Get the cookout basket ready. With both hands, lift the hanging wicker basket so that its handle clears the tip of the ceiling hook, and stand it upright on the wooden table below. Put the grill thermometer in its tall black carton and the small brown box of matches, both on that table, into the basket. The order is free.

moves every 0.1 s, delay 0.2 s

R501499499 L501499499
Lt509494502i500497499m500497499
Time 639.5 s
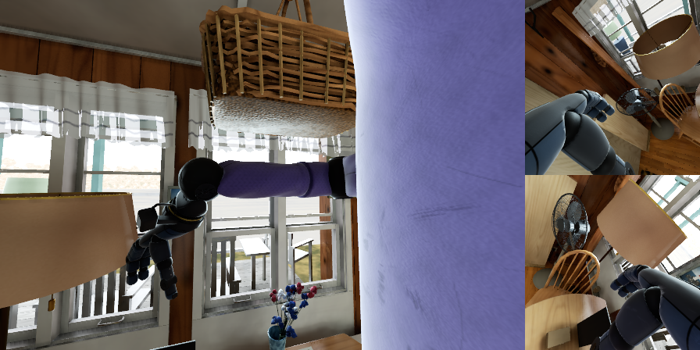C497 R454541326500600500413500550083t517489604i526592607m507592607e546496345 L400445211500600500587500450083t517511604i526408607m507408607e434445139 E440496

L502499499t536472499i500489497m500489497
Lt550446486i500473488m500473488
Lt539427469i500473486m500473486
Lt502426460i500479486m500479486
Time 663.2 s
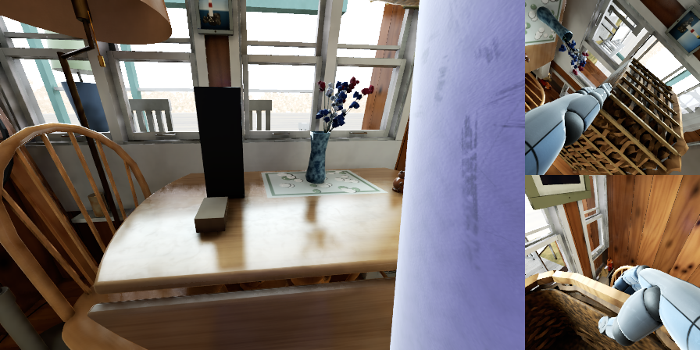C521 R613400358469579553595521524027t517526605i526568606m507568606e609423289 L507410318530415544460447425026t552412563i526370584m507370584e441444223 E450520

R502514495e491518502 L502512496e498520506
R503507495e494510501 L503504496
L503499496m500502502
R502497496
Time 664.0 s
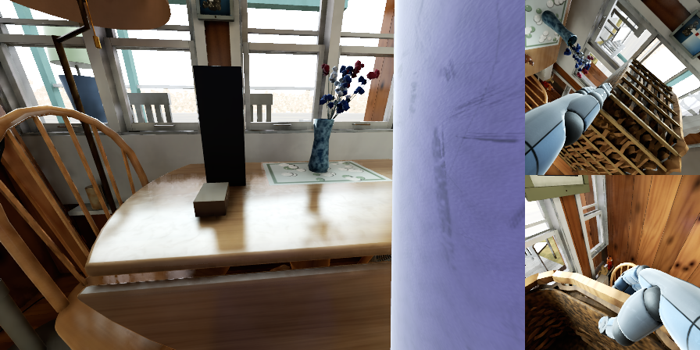C521 R616397356469579553595521524027t517526605i526568606m507568606e608422287 L510407316530415544460447425026t552412563i526370585m507370585e440442224 E450520

R500505498 L501505497i500501502m500501502
R500513498e513510498 L501514498i500502503m500502503e498509503
R499521499500499499500e517516496 L500523498e497509503
R499528498500499498500e522522496 L500531497501500498500i500504504m500504504e497509503
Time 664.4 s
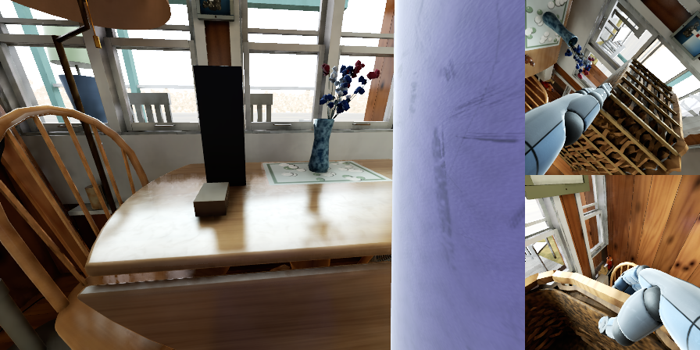C521 R615399356469579553595521524027t517526605i526568606m507568606e609423288 L510409316530415544460447425027t552412563i526370584m507370584e440443224 E450520

R499535498500499498500e524528497 L500539497i500504504m500504504e496515505
R499540497500498498500e524530492 L501545496500500498500i500503503m500502503
R498544497500498497500e522526484 L500549495i499500500m500499500e491539510
R498545496500498497500e520526483 L500550494500500498500i500499499e492545510
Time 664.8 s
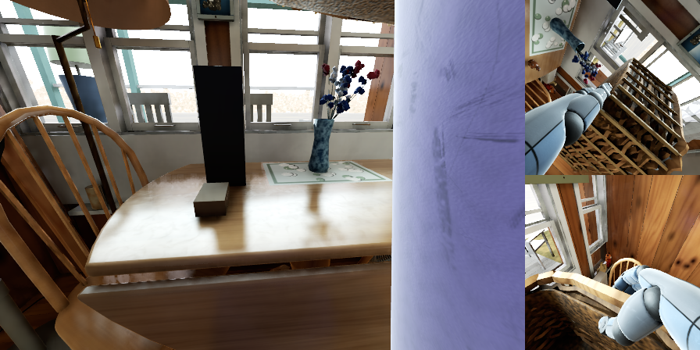C521 R615413356470580552595520524027t517526605i526568606m507568606e618433285 L510425315528415544459448425024t552412563i526372587m507372587e438446225 E450520

R499545496500498497500e517525483 L500551494500499497500e495547508
R499546496e514523483 L501552494m500501501e496558507
R499546496500498498500e513525486 L502552494500500498500e498571502
R499545496500498497500 L501552494500500498500e501572497
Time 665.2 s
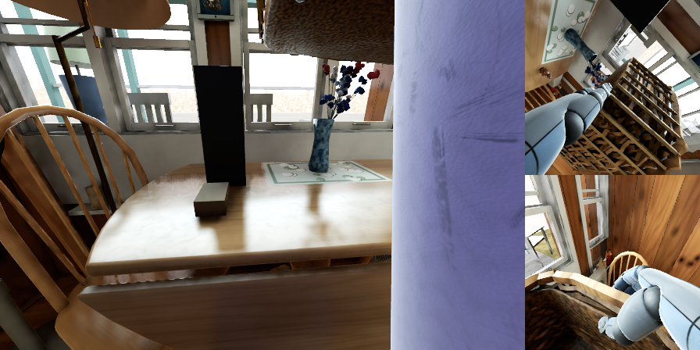C521 R614434356473581551595517525027t517526605i526568606m507568606e627445278 L510448314525415546458447426027t552412563i526370584m507370584e435463228 E450520

R499545496500498497500 L501551494500500498500e506571492
R499546496500498497500e508531494 L501552494500499498500m500501501e511571487
R498545496 L501552495500499498500e514564483
R498545497500498498500 L501551495500500498500e518558480
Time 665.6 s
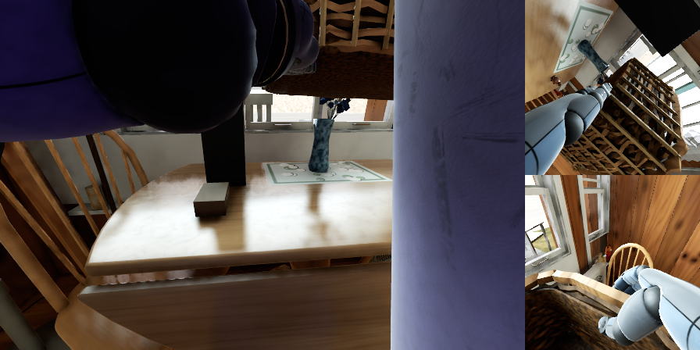C521 R613455355474583550596514526027t517526605i526568606m507568606e632456272 L510472312523415547457448427027t551412563i526370584m507370584e435493227 E450520

R498545497500498497500 L501551495500500498500i500501501e519551478
R499544498 L501549496e520542480
R499544500500498498500 L501548499500500499500e518528486
R499543502 L500545502i500502502m500502502e517519491
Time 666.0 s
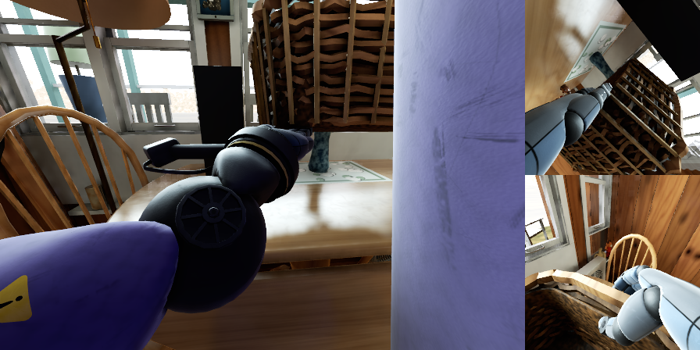C521 R612476355476584550596511527026t517526605i526568606m507568606e635468267 L510496311520415549456448427027t552412563i526369583m507369583e441519219 E450520

R499542503 L499543504e518515495
R499541504 L499542505e519511498
R499540504 L499539505i500502502m500502502e519507502
R500536504 L500535504e519506503
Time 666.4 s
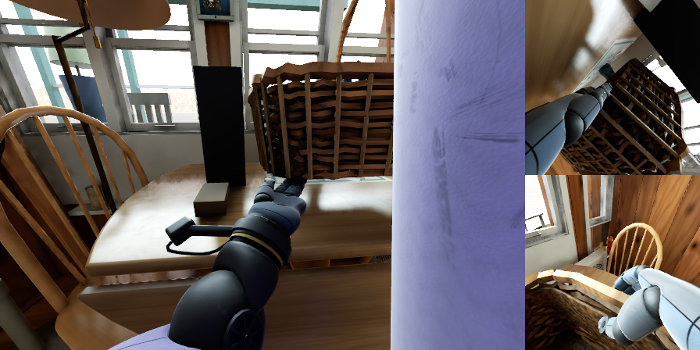C521 R611496357477584549596511527026t517526605i526568606m507568606e635475264 L510517312520415549456448427027t552412563i526369583m507369583e449529213 E450520

R500530503e500503502 L500529503i500503503m500502503e520506502
R500523501e500497502 L499522502m500503503e518505501
R500516500e500498502 L499516500e514503501
R500511500 L497511496i500503503m500503503
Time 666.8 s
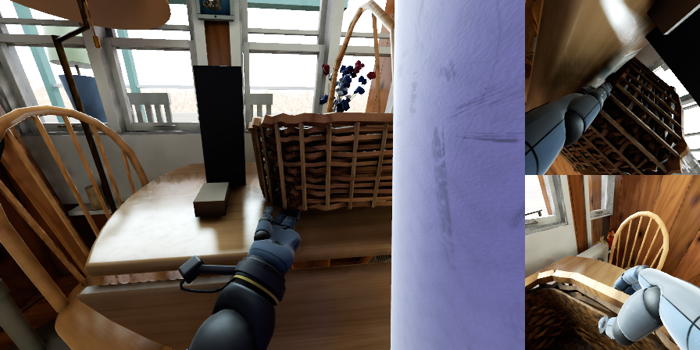C521 R611512359477584549596511527026t517526605i526568606m507568606e635479264 L509532315520415549456448427027t552412563i526370584m507370584e457533214 E450520

R500507499 L495507491i500501501m500501501
R500503498 L492504485
R500500499 L490500481i500500501m500500501
L488499479i500500501m500500501
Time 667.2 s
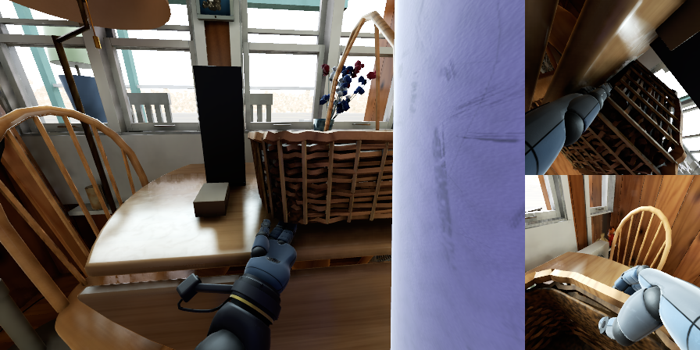C521 R611517359477584549596511527026t516526605i526568606m507568606e635479264 L508538312520415549456448427026t552412563i526371584m507371584e459534212 E450520

L488498477i500502502m500501502
R501499498 L488497476i500503504m500503504
L487497475i500504504
R501500496502500499500 L485497472i500504504m500504504
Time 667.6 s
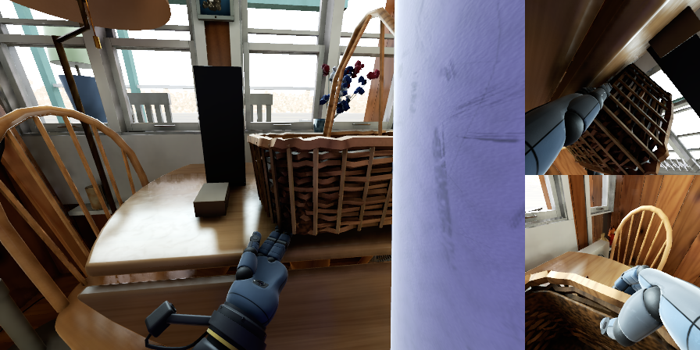C521 R611517360476584549596511528026t514526605i526568606m507568606e635479264 L503538304520415549456447427027t552412563i526369583m507369583e452538204 E450520

R500501495 L484496469i500501502m500503503
R500502494502501499500t501524490m501492498 L483496466i500499499
R501503493502501499500 L481496464i500498498m500499498
R501503493502501499500t503524490m501492498 L481496465m500499498
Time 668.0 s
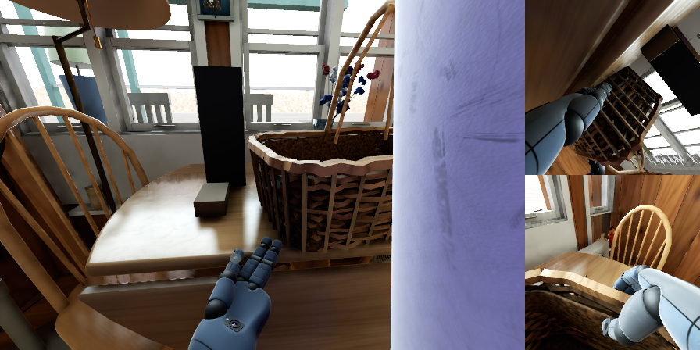C520 R611518358476583550596511527025t512527604i526567606m507567606e635479263 L496537291520415549456448427024t551412563i526372587m507372587e443540193 E450520

R500503493502501499500 L483496467m500499499
R500502494502501499500 L487497474
R500501495502501499500t504524490e500497498 L491498482
Re500495501 L495498490
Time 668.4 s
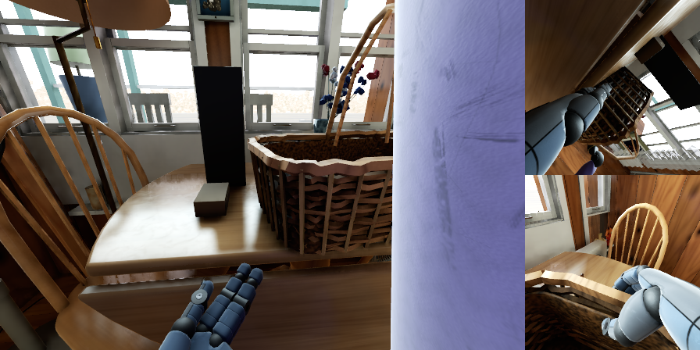C520 R611520356477582552596510525025t512527604i526567606m507567606e635481260 L488536277520415549456448427026t551412563i526370585m507370585e433539180 E450520

hold
hold
hold
Rt505524490
hold
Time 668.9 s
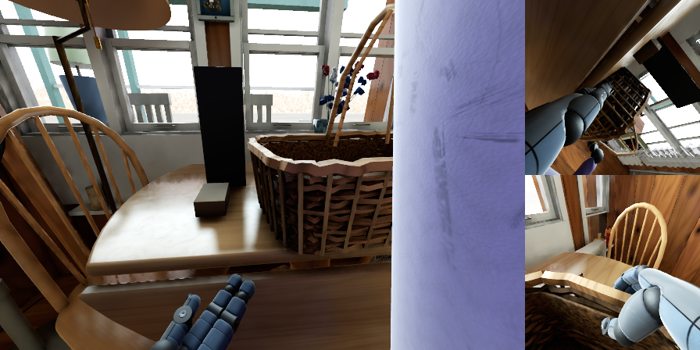C520 R611521356478582553596510525024t513527604i526567606m507567606e635480260 L487536274520415548456448427026t551412563i526370585m507370585e431538175 E450520

L500499500
L500499501
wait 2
Rt506524490
R500500499500501499500t505520493i500486496
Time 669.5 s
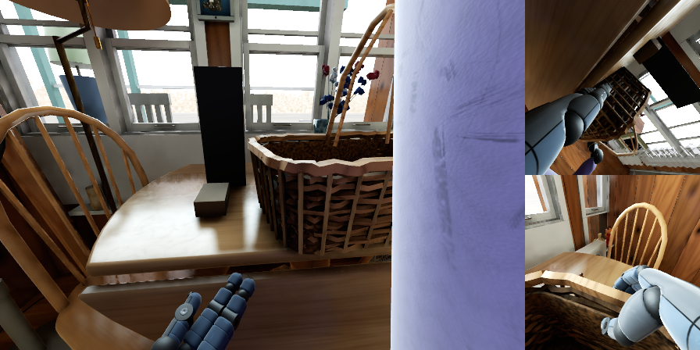C520 R611521356477582553596510525025t514527604i526567606m507567606e635480260 L487536275520415548456448427026t551412563i526370585m507370585e431538176 E450520

Rt504512497i500492497m500501499
Rt503488504i500512499m500518498
Rt502458497i500532494m500530494
Rt501446487i500540488m500539489
R500498499501500500500t501457484i500530488
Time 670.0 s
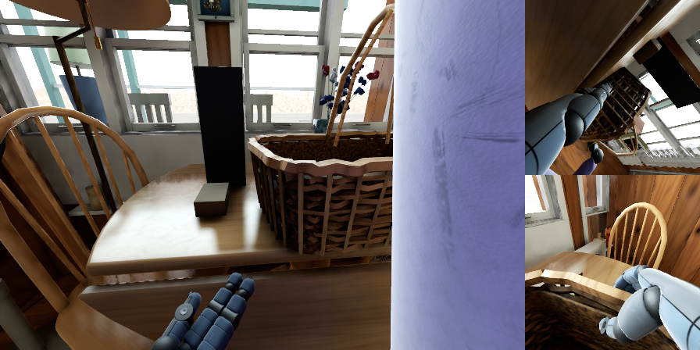C520 R611521356478582553596510524037t516522607i526575605m507575605e635479260 L487536275520415548456448427026t551412563i526370585m507370585e431538176 E450520

Rt501477487i500517492m500515493
R501498498t501491493i500508495m500508495
hold
Rt500498498
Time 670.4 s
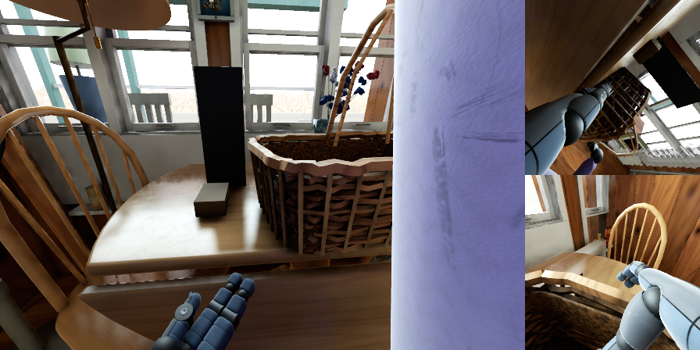C520 R611521356478582553596510524083t517472593i526610594m507610594e635480260 L487536275520415548456448427026t551412563i526370585m507370585e431538176 E450520

R500495499e501492502 L500495499e499495502
R500489499e503482503 L500489498e499488502
R501483498e505475504 L500483498e501481501
R501478498e506471505 L501478498e503477500
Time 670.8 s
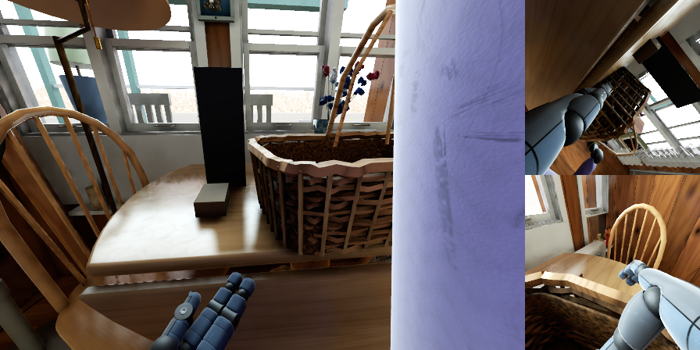C520 R611521356478582553596510524083t517469591i526613592m507613592e635479260 L486535275520415548456448427026t551412563i526370585m507370585e431539176 E450520

R501473499e506468505 L501473499e503475499
R500473499501500501500e505469505 L500473499e502475499
R500476499e505473504 L500476499e502476500
R500478499500500500500e505476505 L500479499e502476500
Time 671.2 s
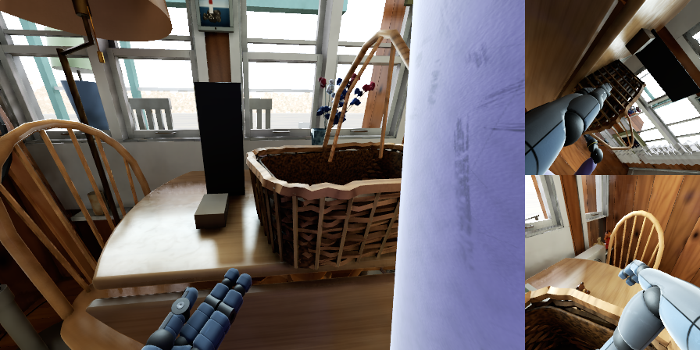C520 R611520357478582553596510524083t517469591i526613592m507613592e636476262 L485535275520415548456448427026t551412563i526370585m507370585e430539177 E450520

R500478499e504476506 L500479499e503476500
R500478498e504475505 L500478498e503476500
R500478498e504475505 L500478498e503476500
R500478499e504476505 L500479499e503476500
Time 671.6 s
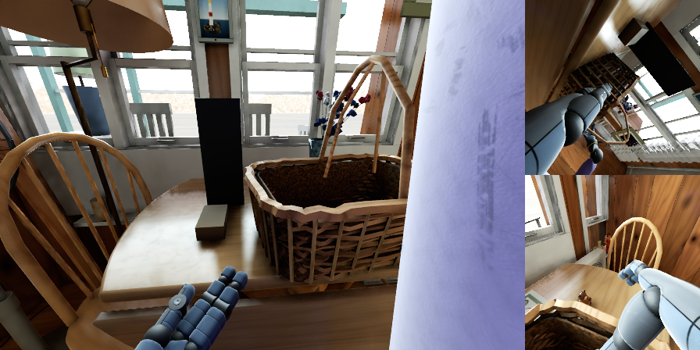C520 R609521358478581554596510524083t517469591i526613592m507613592e637475265 L484535276520415548456448427026t551412563i526370585m507370585e430538177 E450520

R500478499e504476505 L500479499e503477501
R500479499e503476505 L500480499e503477500
R500478499e503474505 L500478499e503477500
R500478499e503474505 L500479499e503477500
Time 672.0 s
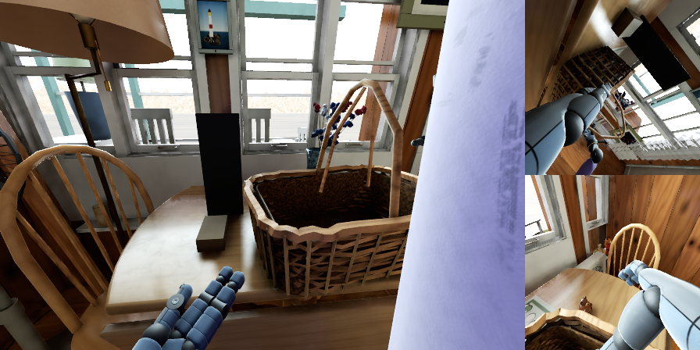C520 R608521358478581554596510524083t517469591i526613592m507613592e638474268 L483536277520415548456448427026t551412563i526370585m507370585e430537178 E450520

R499478498e502473505 L500479499e503477500
R499480499e502472506 L500481498e503477501
R500484499e501473507 L500485498e504478501
R500491499e500479506 L500491499e503487501
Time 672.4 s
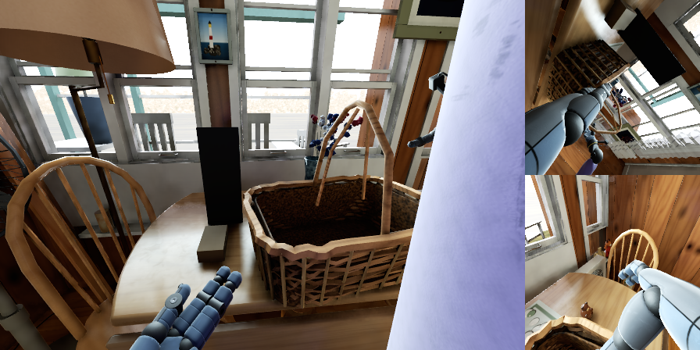C520 R607522359478581554596510524083t517469591i526613592m507613592e638472270 L482537278520415548456448427026t551412563i526370585m507370585e430537179 E450520

Re499489504 Le502496501
hold
hold
hold
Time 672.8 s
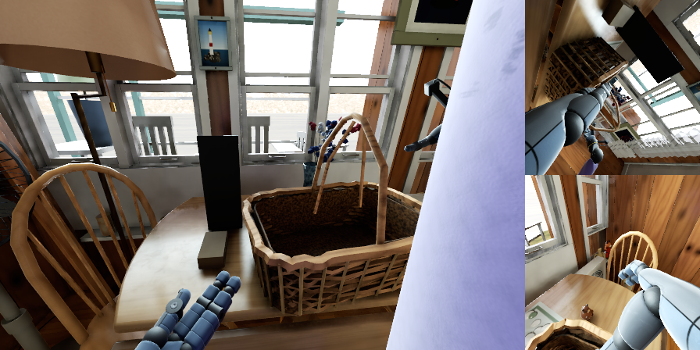C520 R606525360478582554596510524083t517469591i526613592m507613592e638468273 L481540279520415548456448427026t551412563i526370585m507370585e431536179 E450520

R499494499500498499500t500502502i500495504m500495504
R497490500499495497500t500509508i500488510m500488510
R495485501498491496500t500510508i500488509m500488509
R492480502498488495500t500509506i500488508m500488508 L500499499
R491477503499485494500t500506503i500494503m500494503
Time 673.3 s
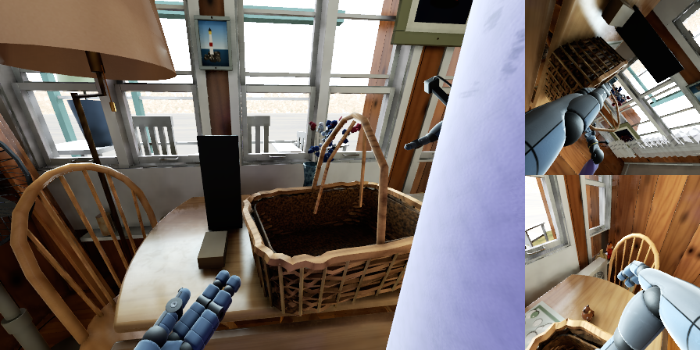C520 R606523360478582552596508528083t517472593i526608596m507608596e638467273 L481539279520415548456448427026t551412563i526370585m507370585e431536179 E450520

R490475504499483493500t500504502i500496502m500496502
R489474504498483493500t500504502i500501500m500501500
R489474504498483493500t500501500i500494502m500497501
R489475504498483493500t500495497i500499501m500499501
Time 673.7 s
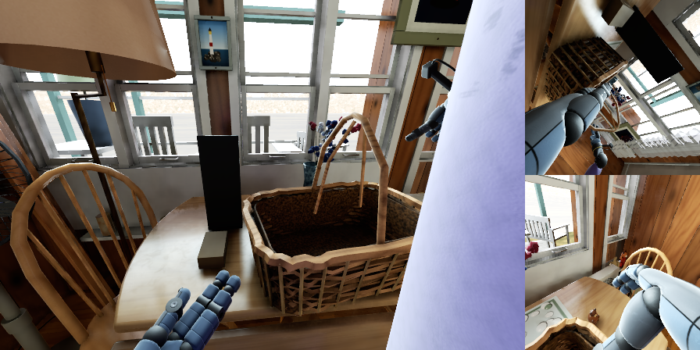C520 R602514362475586545588501548083t517481600i526598603m507598603e637462271 L481539279520415548456448427026t551412563i526370585m507370585e431536179 E450520

R489475503498483493500t500501500
R489476503499483493500t500510504i500492502m500497501e498493500
R489476504499484493500t500502501i500501500m500501500e498495502
R489476504499483493500t500500501i500499500m500501500
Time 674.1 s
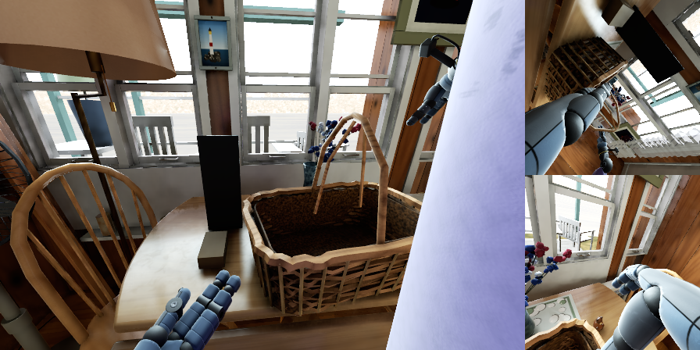C520 R597504364474590535573494569083t517481599i526596604m507596604e636457270 L481539279520415548456448427026t551412563i526370585m507370585e431536179 E450520

R489477503499483493500t500506501i500494501m500498500
R487477502499484493500t500499500i500501500m500501500
R485477502499485494500
R480480501500486498500i500504499m500504499
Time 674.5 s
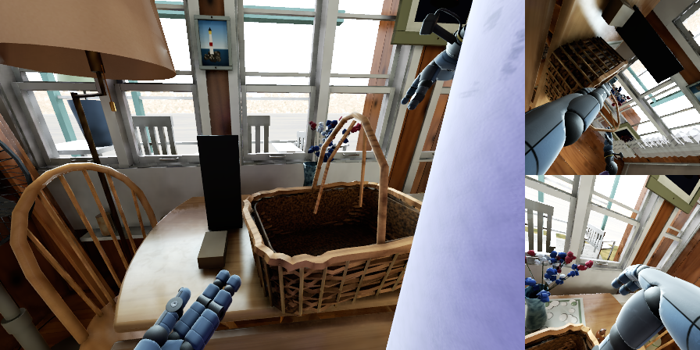C520 R592494366476593527552489585083t517486602i526594605m507594605e635454271 L482539279520415548456448427026t551412563i526370585m507370585e431536179 E450520

R475483498501488503500
R471488495502490508500
R469492493503491511500
R469494492504491514500
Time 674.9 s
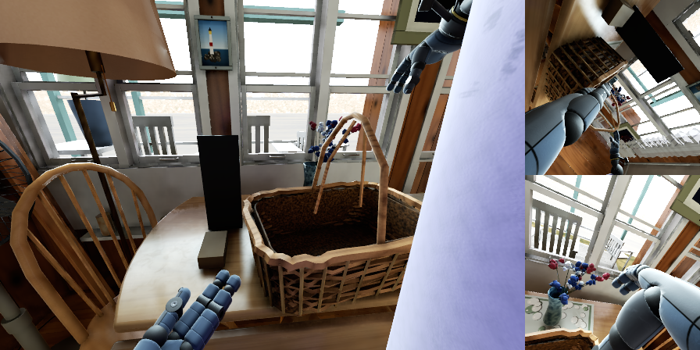C520 R583486366474594522533487594083t517484602i526596604m507596604e634452274 L481539279520415548456448427026t551412563i526370585m507370585e431536179 E450520

R469495492505491515500
R469496492506491515500
R468497492506491515500
R467497492508491515500
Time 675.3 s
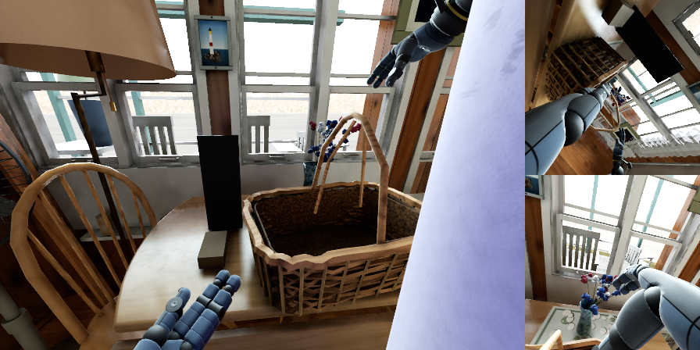C520 R569483364453586522522487597083t517484602i526597604m507597604e635458275 L481539279520415548456448427026t551412563i526370585m507370585e431536179 E450520

R465497492509491514500
R463498491510491513500
R461498491511491512500
R459498491512491510500
